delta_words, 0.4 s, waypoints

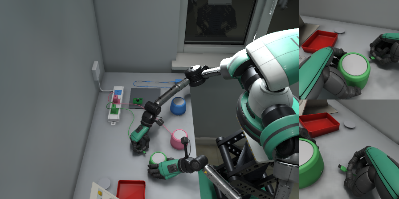R -49 1102 738, 17 93 -34, -88 -1 -48, 0, tips 17 40 106, 20 52 108, 6 44 65, -10 42 58, -22 41 52. L 34 1076 656, -28 76 59, 91 1 42, 77, tips 16 -4 124, 22 -96 125, 5 -97 125, -11 -91 122, -28 -90 109. Base. Camera 1962, -1 71 71, 100 1 0

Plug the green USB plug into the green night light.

R right 13 down 6 away 17 tipnear 3 ccw 4 tipright 2t502514491i502487491m500501499r500501498l500501499 L down 8 tipright 1 close 15t499450488i498532499m500519499r501507500l500499499 B500500500
